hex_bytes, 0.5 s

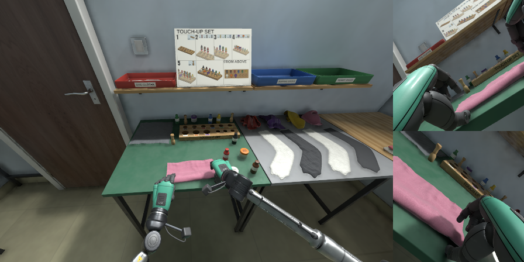R 82 530 381, -8 94 32, -22 -33 92, 31, tips 15 14 124, 15 77 125, 7 44 74, -10 41 66, -22 39 59. L -101 524 336, 8 57 82, -4 82 -57, 21, tips 15 -22 125, 15 -72 125, 6 -44 74, -10 -40 66, -22 -39 60. Base. Head 0 28. Camera 1296, 0 59 81, 100 0 0

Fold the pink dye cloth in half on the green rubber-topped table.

7F381C80A800800800B397F58178008008008008008008008008008008008008007FC8017F88027E97F1C1C800800800800800800800800800800800800800800800800800800800800
